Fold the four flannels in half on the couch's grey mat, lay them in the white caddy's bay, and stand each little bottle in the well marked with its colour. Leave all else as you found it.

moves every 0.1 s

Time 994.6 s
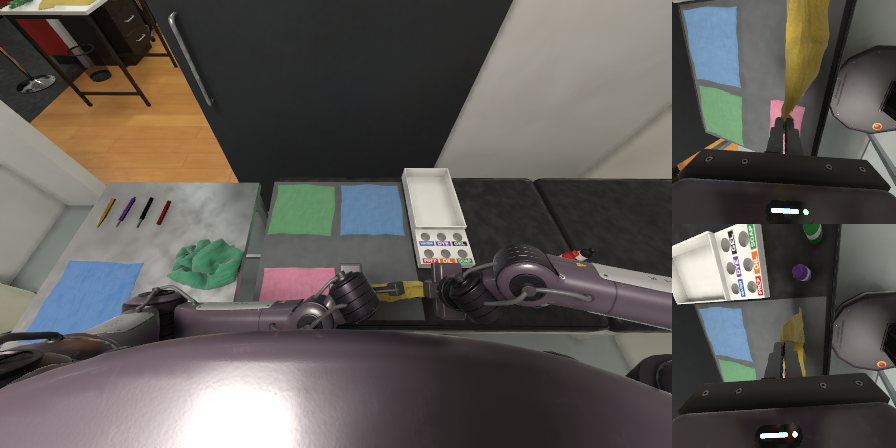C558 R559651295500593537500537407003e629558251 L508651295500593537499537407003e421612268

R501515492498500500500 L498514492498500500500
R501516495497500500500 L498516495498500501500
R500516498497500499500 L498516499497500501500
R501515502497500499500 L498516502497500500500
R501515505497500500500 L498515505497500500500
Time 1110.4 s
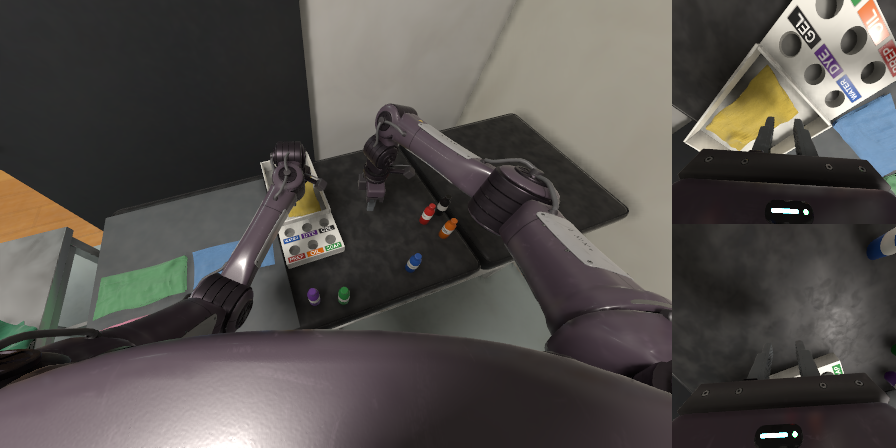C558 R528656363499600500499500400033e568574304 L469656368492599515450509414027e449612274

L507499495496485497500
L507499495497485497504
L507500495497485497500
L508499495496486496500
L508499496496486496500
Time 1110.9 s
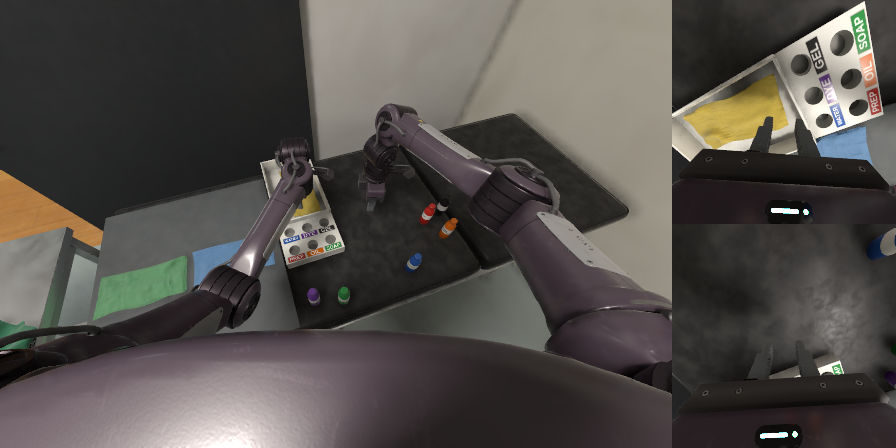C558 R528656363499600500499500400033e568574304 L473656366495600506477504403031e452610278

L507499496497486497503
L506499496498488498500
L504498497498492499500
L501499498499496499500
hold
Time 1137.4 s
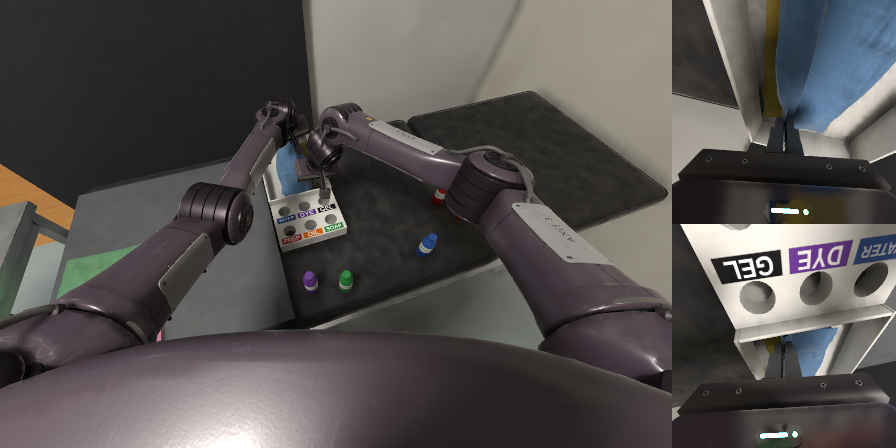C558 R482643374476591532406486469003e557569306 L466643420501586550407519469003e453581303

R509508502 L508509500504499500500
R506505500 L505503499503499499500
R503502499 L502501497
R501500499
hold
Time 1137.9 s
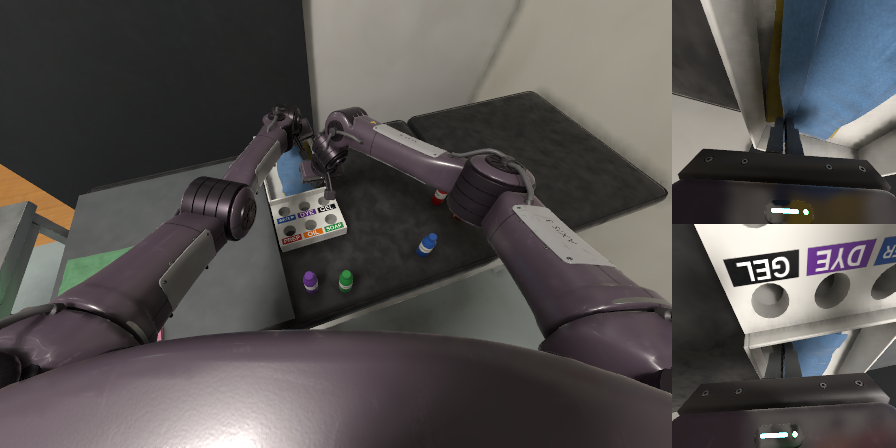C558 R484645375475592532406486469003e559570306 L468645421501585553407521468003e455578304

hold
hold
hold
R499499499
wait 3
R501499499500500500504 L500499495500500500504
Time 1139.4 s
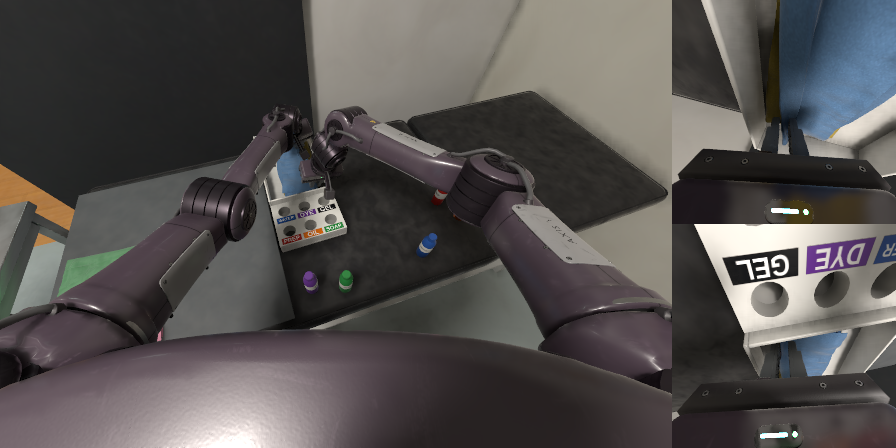C558 R484645375475592532406486469012e558570306 L469646421501585553407521469012e455579303

hold
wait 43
R501499498500500500507 L500497496500500501507
R501498499
R502497499500500499509 L501496496501500500509
R503496499 L502495496500500500500
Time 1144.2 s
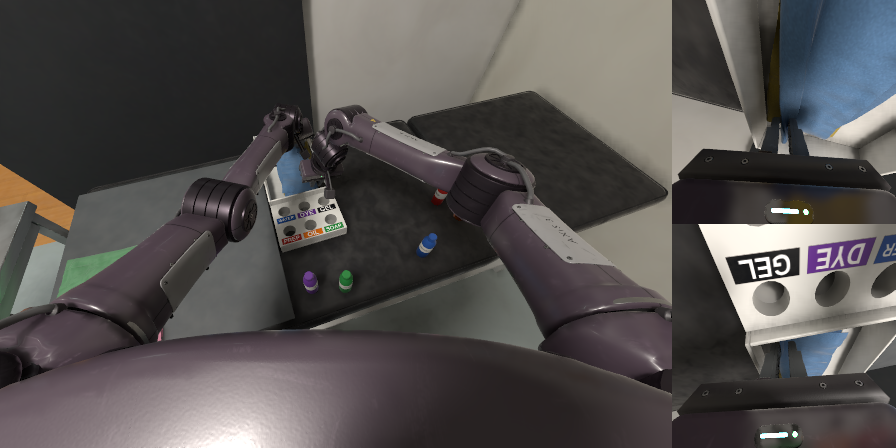C558 R484645375476592532406486469016e558570306 L469645421500585553407520469012e455579303

R503495500501500499510 L502494497499500501510
R503494500 L503492497
R503491499502500499500e501493502 L503489496499501501500
R502487499 L501487495498501501500
R500484498503500500500 L499482495497500501500
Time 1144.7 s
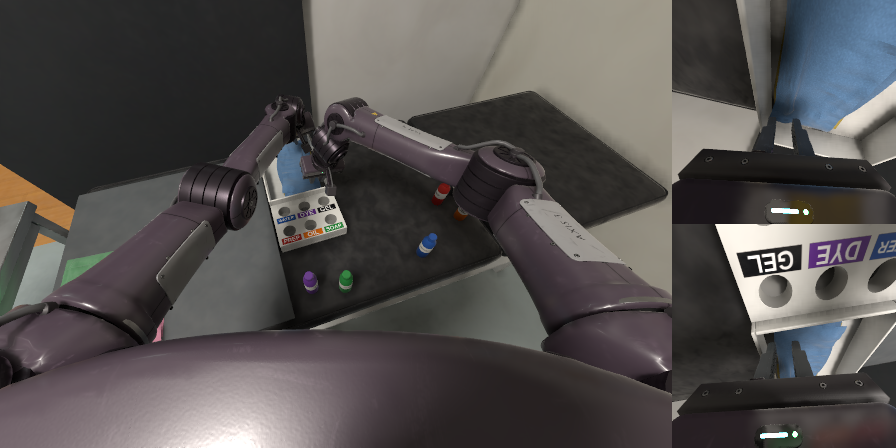C558 R485640375478591534406489469022e560567307 L470640421499586551407518469022e456573305

R498483496503500500500 L497482494496500500500
R498482494503500501500 L496480493496501500500
R497481492503500501500 L493480492496501500500
R496483493503501501500 L493483493496501499500
R497487495 L495486494
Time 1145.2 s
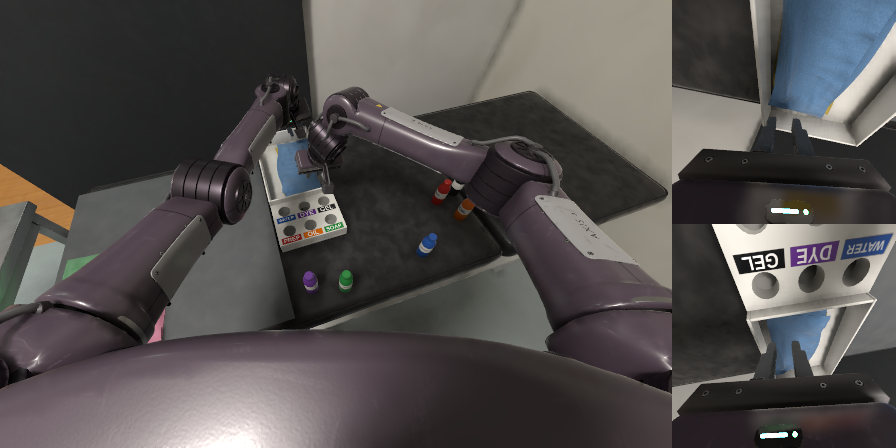C558 R484631372476589540406489469022e564565307 L468631421501590544406516469022e454571306

R499493496501500500500 L497491495499500500500
hold
R500499499 L500497496
hold
hold
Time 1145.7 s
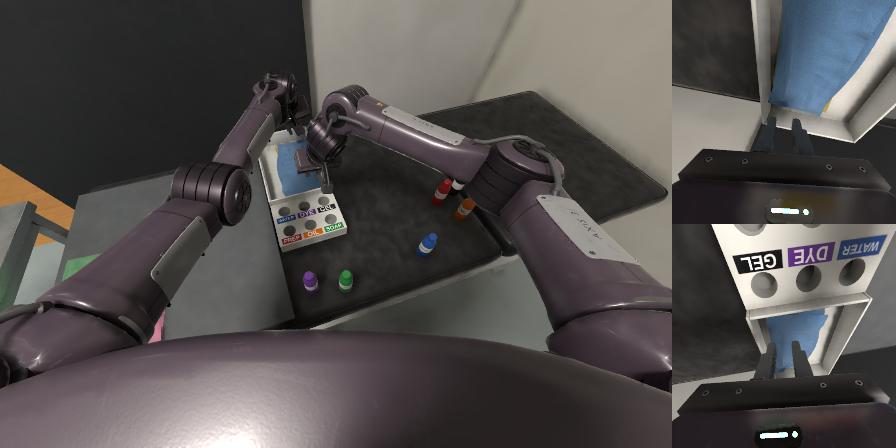C558 R483630372476589540406489468022e564565307 L467630420500590543406515469022e454572306

R500497499 L500496496
R500492499e498491500 L500491496e500483503
R500484499e498483500 L500483496e500474503
R500477498e498478500 L499475495e500473502
R501473498e498477501 L499473494e500476501
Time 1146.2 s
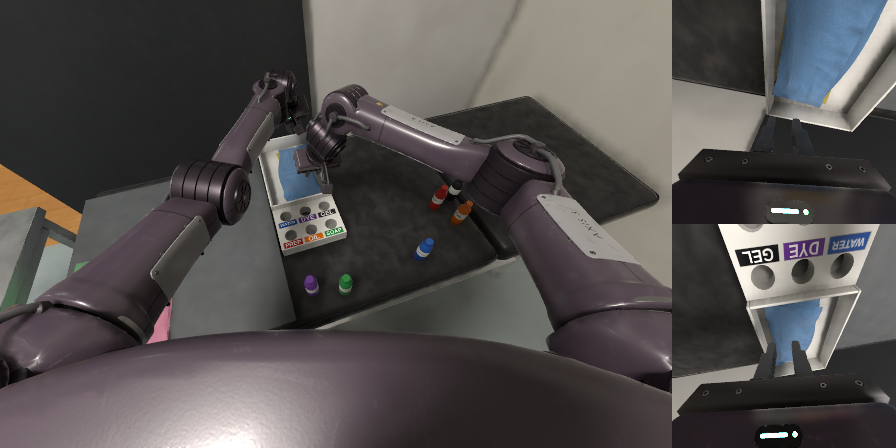C558 R483629372476588540406489468022e564566307 L467629420500590543406515469022e454572306

R501471499e498476501 L499471495e500475501
R500475499e498477501 L500474496e501473502
R500478499e498479500 L500477496e501473502
R500480499e498480500 L500479496e500472502
R501480499e498480500 L500480495e500471502
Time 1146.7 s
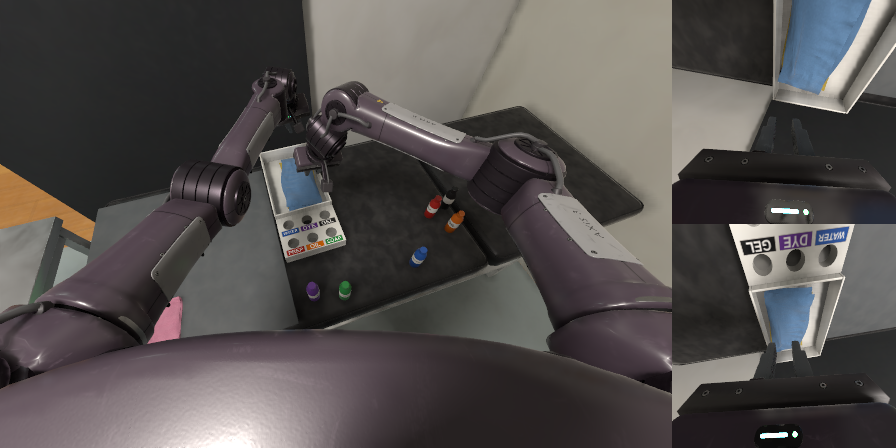C558 R483628372476589540406489468022e564565307 L467629420500590543406515469022e454573306

R501484498e498482500 L499484495e501469503
R500491499e498489500 L500490495
R500498499 L500496495
hold
hold
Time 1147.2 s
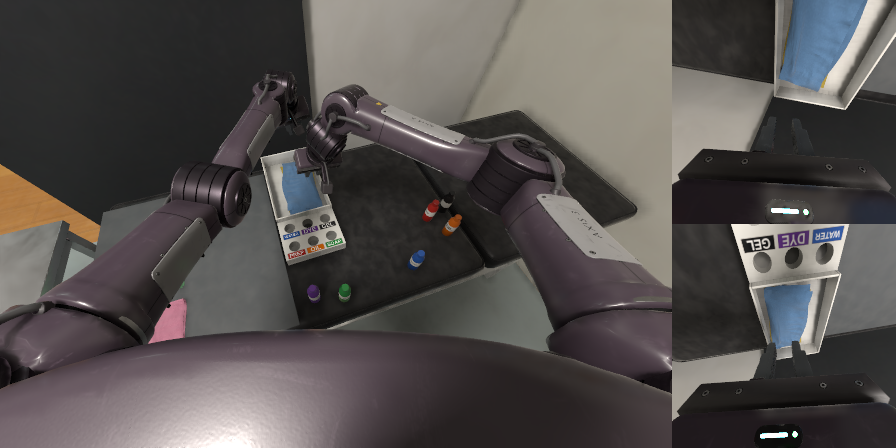C558 R483630372476589540406489468022e564564307 L467630420500590543406515469022e454572306

hold
hold
L500498496 B498505503
B493516511
B487530520
B483542527
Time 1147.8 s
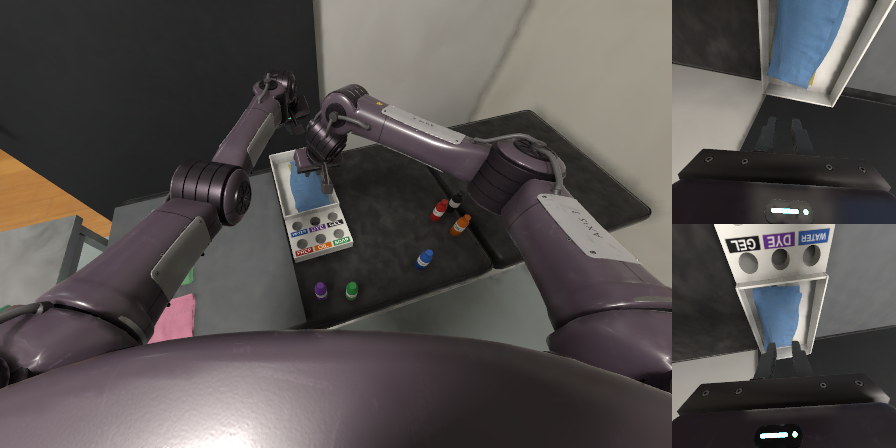C559 R482630371476588540406488468022e561564306 L466630420500590543406515469022e451572305

B479550532
L496498493 B478552534
B479549532
B482542527
B486531520
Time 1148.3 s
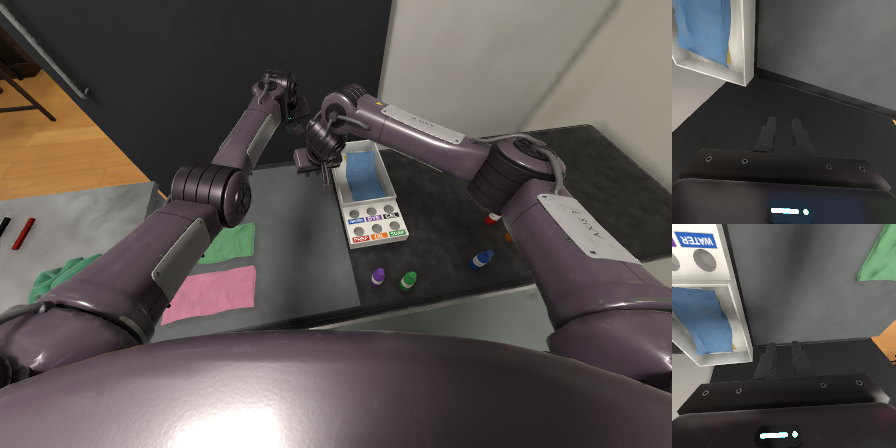C558 R484629372477589540406490468022e563564307 L468630420501590543406516469022e452572305

B492517512
B498507506
L504499498 B500510507
B499523513
B497537522
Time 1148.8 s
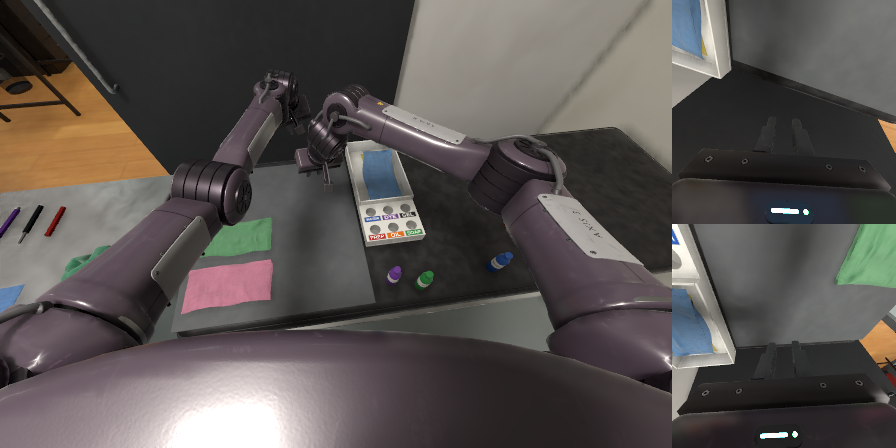C558 R482630372475588540406488469022e561564306 L466630420499590543406514469022e450571306

B495547529
B495553532
B495554531
B495549529
B496541525
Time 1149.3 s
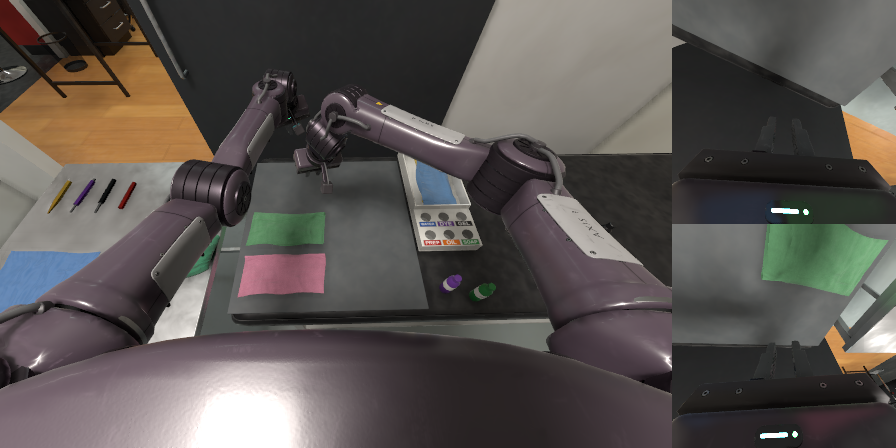C558 R484630372477589540406490468022e566564307 L468630420501590543406516469022e455572306

B497530519
B498517511
hold
hold
hold
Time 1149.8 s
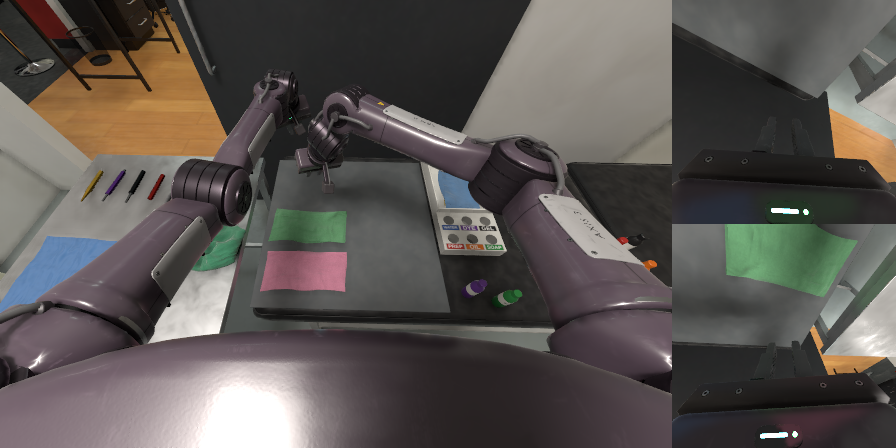C558 R484629372476589540406489469022e566564307 L468630420500590543406516469022e455572306

hold
hold
hold
hold
hold
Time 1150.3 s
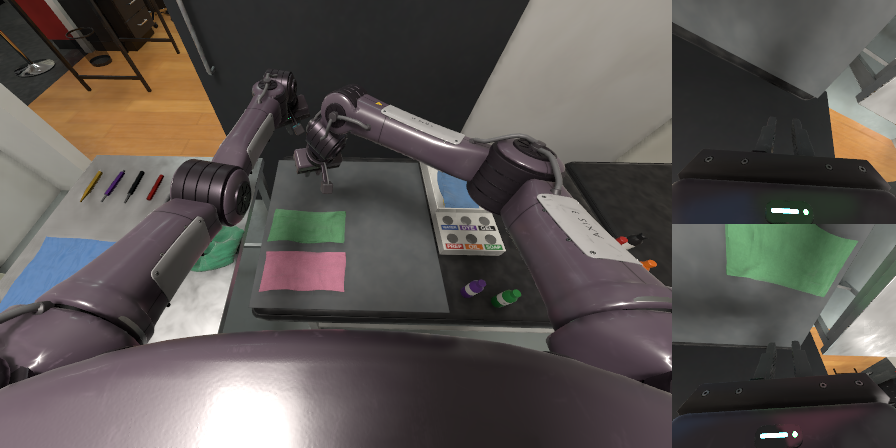C558 R483629372476589540406489468022e565564307 L467630420500590543406516469022e454572306

hold
hold
R499498499501499500500
R497497501502498500500e496502500
R496495503503497499500e495506499
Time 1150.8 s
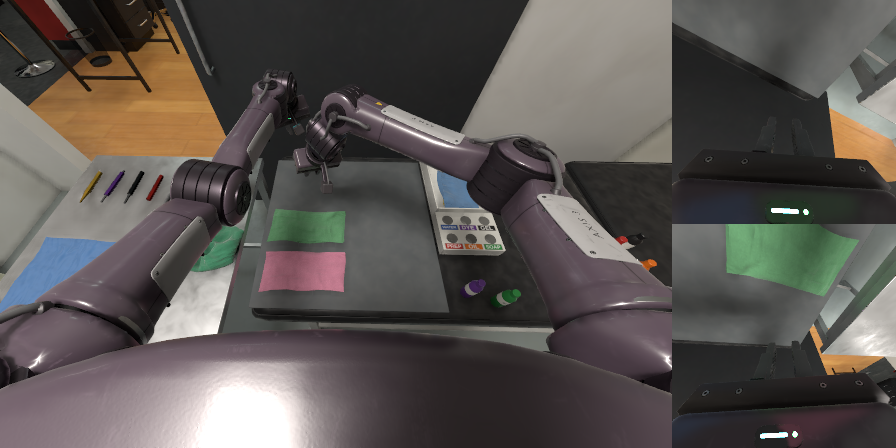C558 R483629372476588541406490467022e564565307 L467630420500590543406515469022e454572306

R495494504505496499500e495510498
R495493505506495498500e495512497
R495491507507494497500e494513497
R497490509508493496500e494515496
R499490510508493495500e494517495
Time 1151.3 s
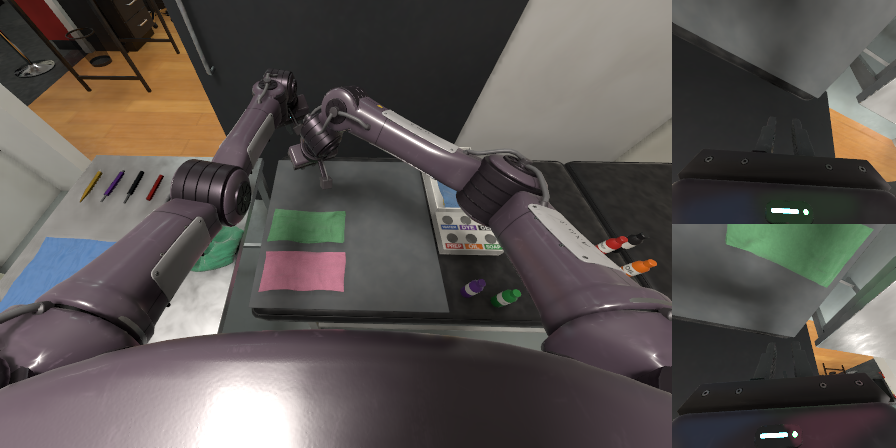C558 R480625377475584548410499456022e562571305 L467630420500590543406516469022e454572306

R504491512508494494500e493518494
R510493512507495492500e493520492
R516495511506495489500e492521491
R520499510504495488500e492521490
R522503508502494487500e491519490
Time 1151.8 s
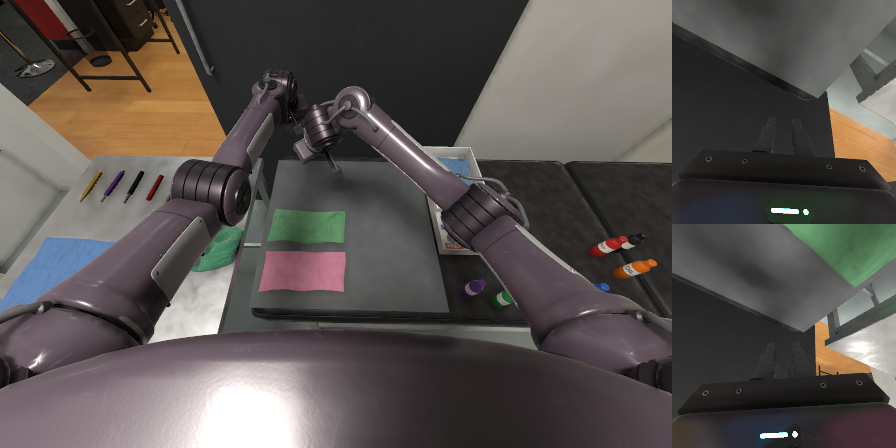C558 R486622384484582556417519448022e559583300 L467630420500590543406515469022e454572306

R522505506500492486500e491516491
R520505503499490486500e489513492
R517506501497488486500e488511493
R513508498495486487500e487508494
R511511496494485488500e488507494
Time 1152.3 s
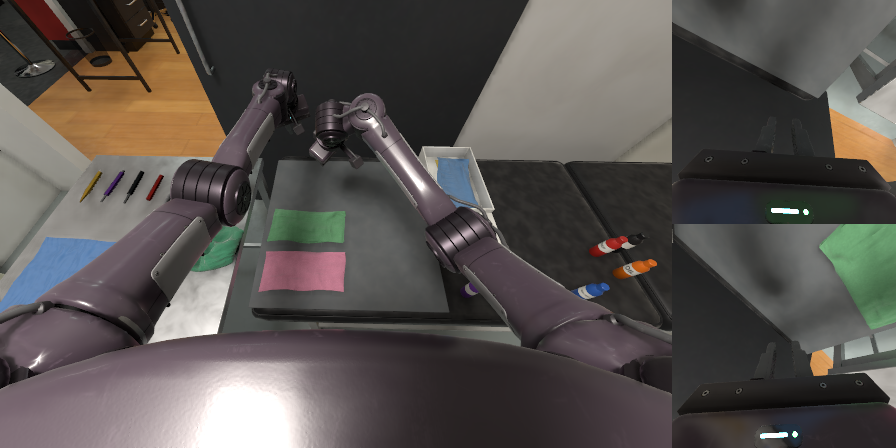C558 R496626386495587549437536431022e553591295 L467630420500590543406515469022e454572306

R511513494493485490500e489507493
R512516491491485492500e489507493
R512520489490485494500e490507493
R512523487490485496500e491508493
R512525485489486497500e492507493
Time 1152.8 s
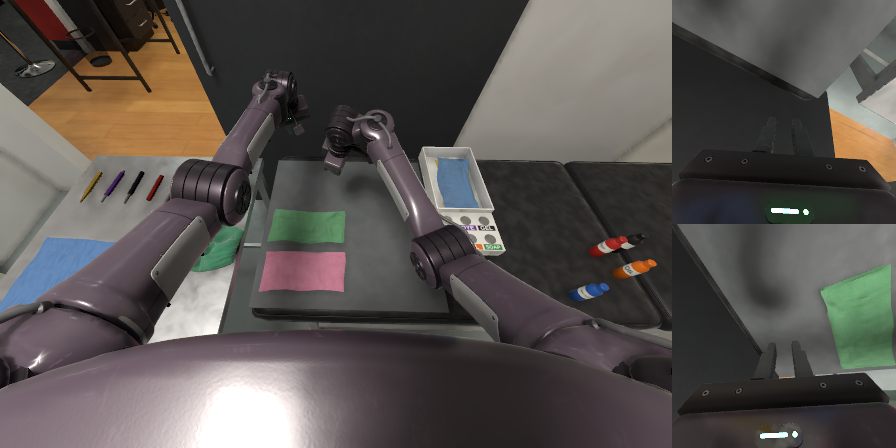C558 R503637381495595532465528411022e547597290 L467630420500590543406516469022e454572306

R511526483489487499500e492506493
R509525481490488500500e493506493
R508523480490489501500e495505494
R506521481491489502500e495503495
R505519483492490502500e496502496
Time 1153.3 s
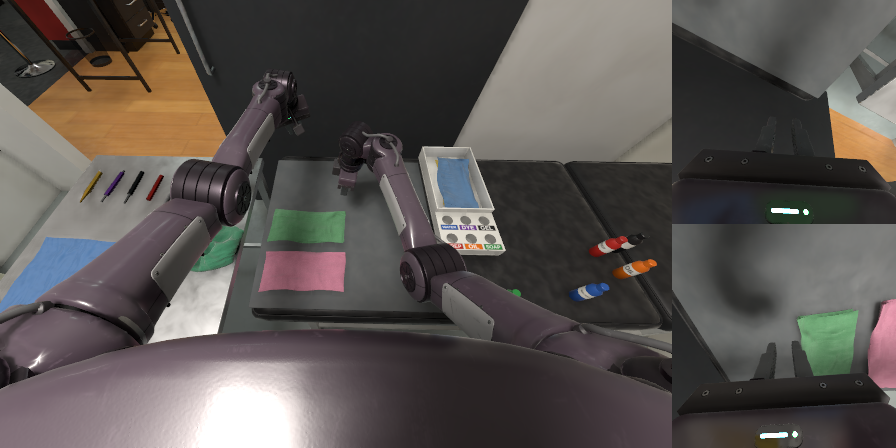C558 R508651372489599511487509401022e543602285 L467630420500590543406515469022e454572306

R504516484494492501500e497502497
R503511487495494501500e498501499
R502508490496496502500
R501504494498498501500
R501501496
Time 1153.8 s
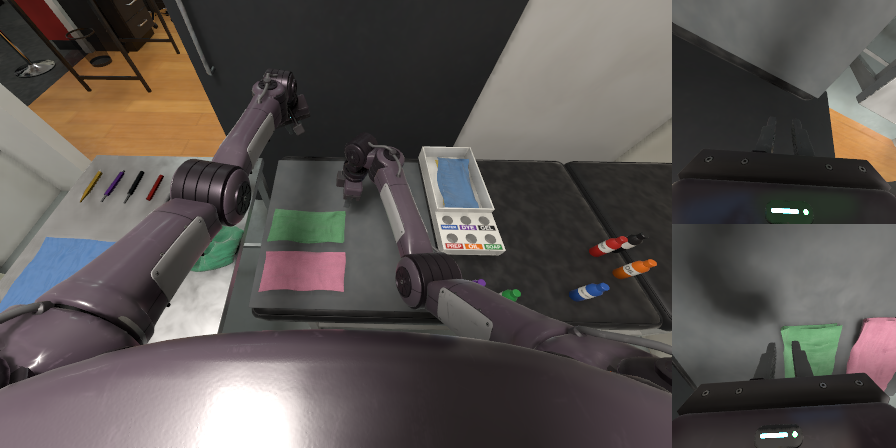C558 R509657366486599500497500400022e541603282 L467629420500590543406515469022e454572306

hold
R500499499
hold
hold
L499499494500499500500
R500499499500499500503 L498499492499498499500
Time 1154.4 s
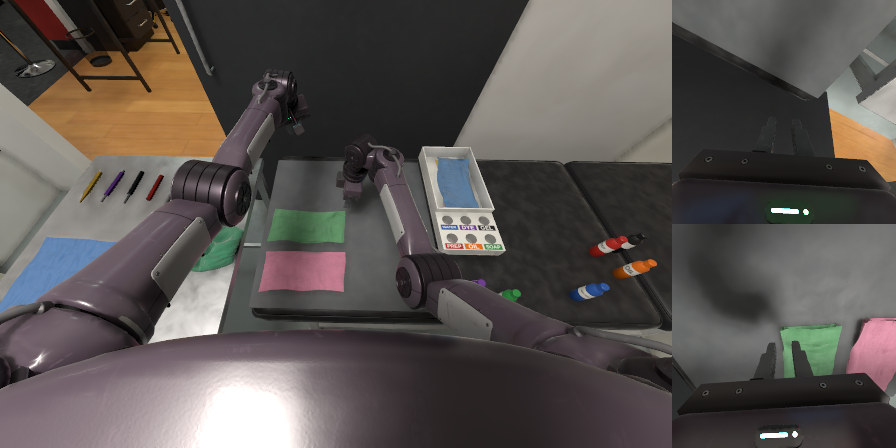C558 R509658366486599500497500400022e541603282 L467630420500590543407516468022e454573306

L497501489498496498500
R500500498 L496502486498493498503
R499501498 L495505481497491498500
R499501498500500500506 L493506478495489497505
R499501498 L492507476495487496500
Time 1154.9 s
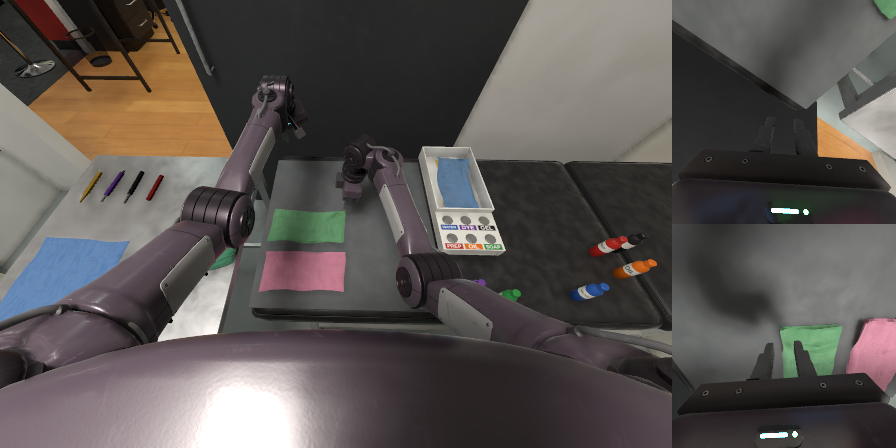C558 R509658366486599500498500400028e541603282 L464632413498593538413517454027e453583301

R499502499 L492508475495486495500
R499502499 L492508474494485495500
R499502498500500501504 L492508475494485496504
R499502498 L493508475494486496500
R498502498 L493508475494486495500
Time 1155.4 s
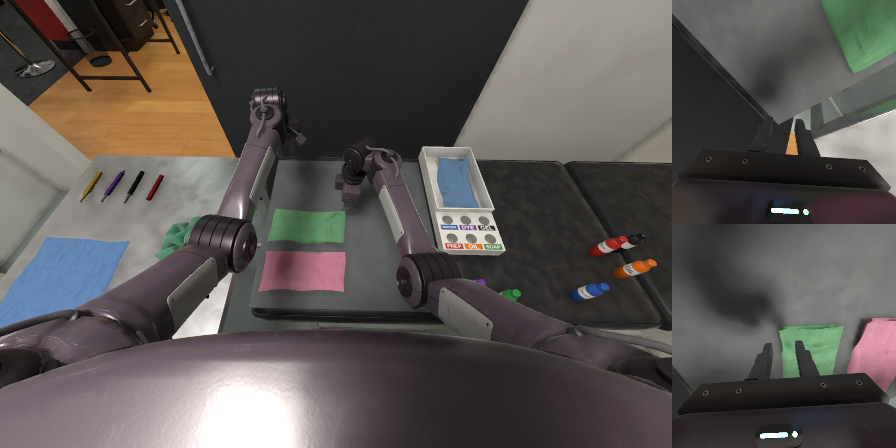C558 R508660366486599500498499400032e542603283 L460637401498596528429518432031e452594295

R498501499 L493509475494485496500
R499502499 L493511475494485496503
R499503498 L494512475494485496500
R498503498501500500503 L495514474494485497500
R498503498 L496517474495486498500
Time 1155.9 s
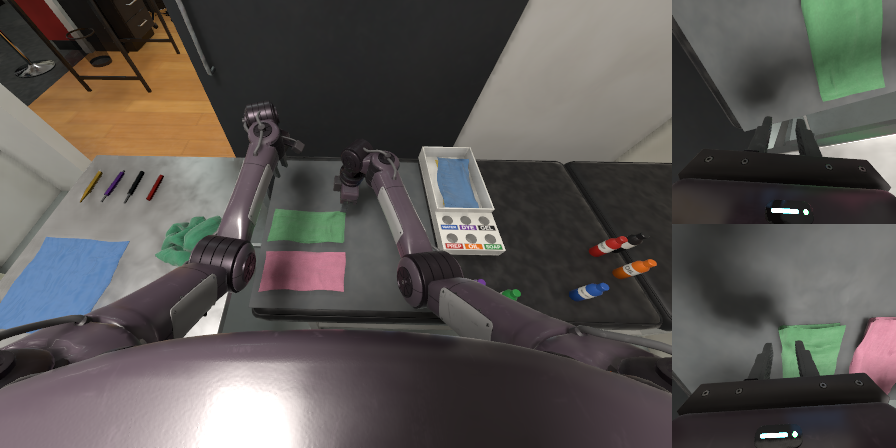C558 R507662366486599500498500400032e542603283 L457643387500599517453515413034e450601288

R498504499500500500500 L497519475495485499500
R498505499 L498520475494485499500
R498504499 L498521476494486499500
R498504498 L498521478495486499500
R498504499 L499521480496487499500
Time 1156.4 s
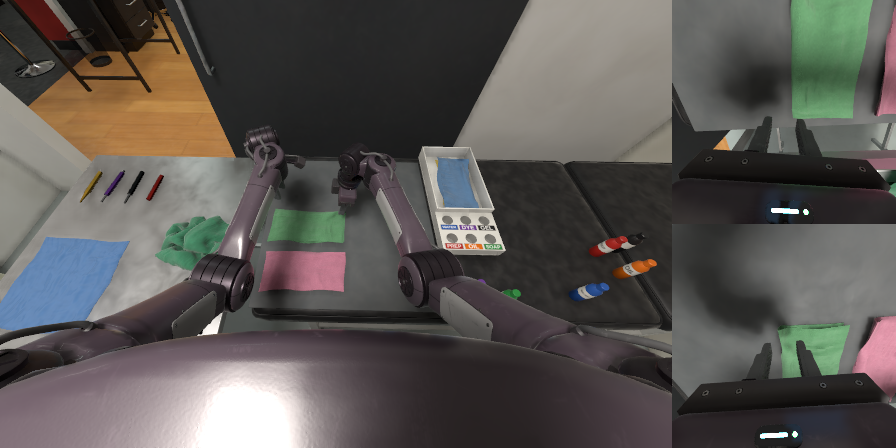C558 R505665366486599500498500400035e542603283 L455655374499600506480506402034e449607282

R498504499 L500520484497490499500
R498503498 L500518488497493499500
R499503498 L500515492498495500500
R499502499 L500512496499497500500
R499501499 L501508498499498500500
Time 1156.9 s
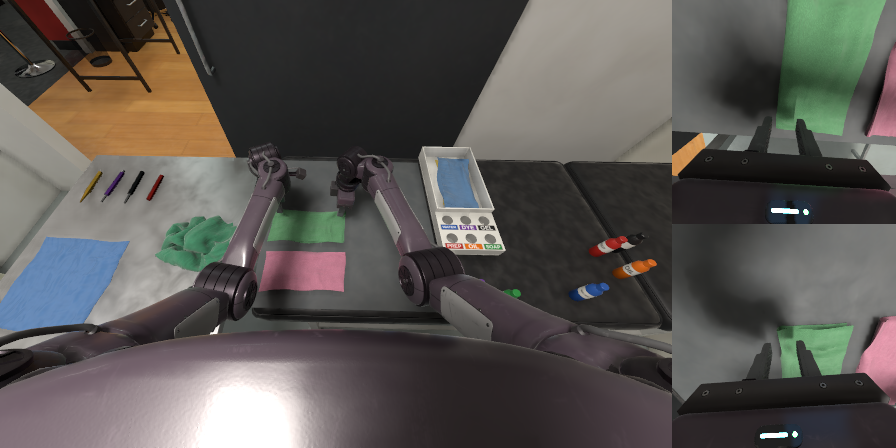C558 R504667366486599500498500400035e543602284 L455665368500600501496501400034e451609279

L501505499
L500502499
hold
hold
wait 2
L499499500
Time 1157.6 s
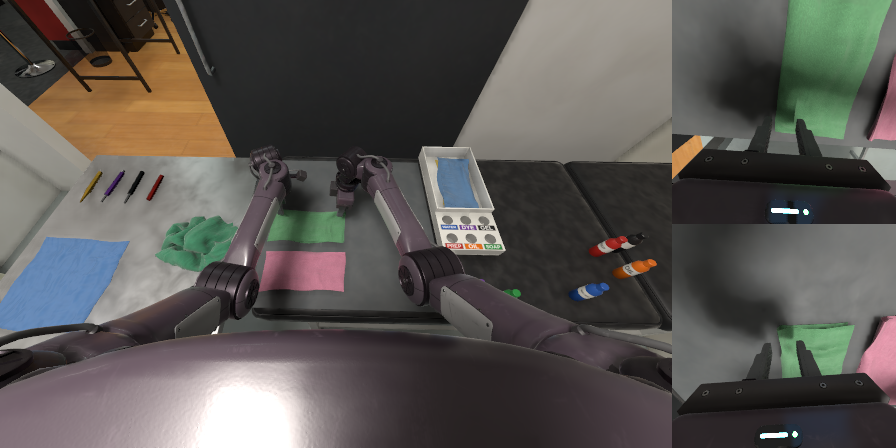C558 R504667366486599500498500400035e543602284 L455667368500600500497500400034e452608280

L498499501
hold
hold
R501502499 L501502500
R501506499 L501506500
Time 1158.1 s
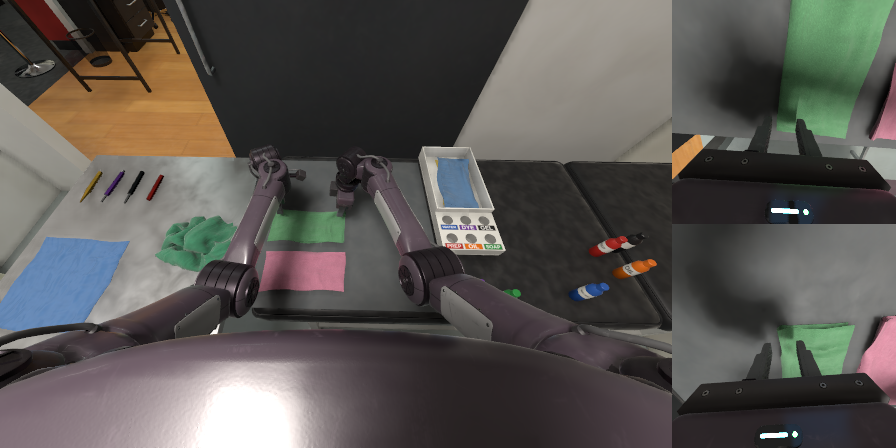C558 R504668366486599500498500400035e543602284 L454668369500600500497500400034e452608281

R501509499 L501509500
R501509499 L501509501
R501508498 L501508500
R500506499 L501506499
R500505498 L500505498
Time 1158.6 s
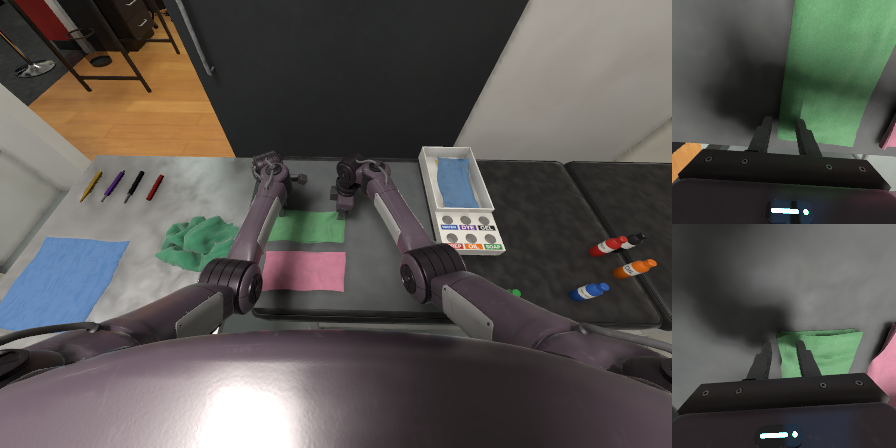C558 R504673366486599500498500400035e544601285 L455673369500600500497500400034e453607281

R500504498 L500504499
R501503498 L500503499
R501502498 L500501499
L500500497
R501500496 L500500496
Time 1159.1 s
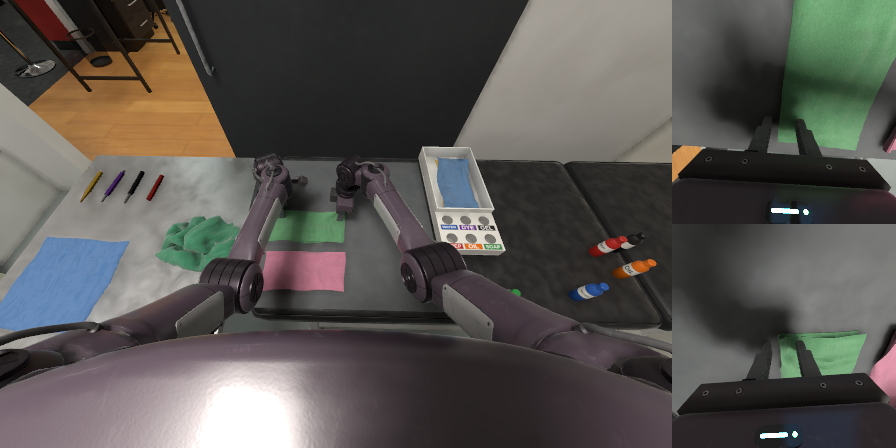C558 R504675366486599500498500400035e544601286 L455675369500600500497500400034e454607281

R501500495 L500500496
R501501495 L500500496
R500500495 L500500495
R500500495 L499500495
R500501495
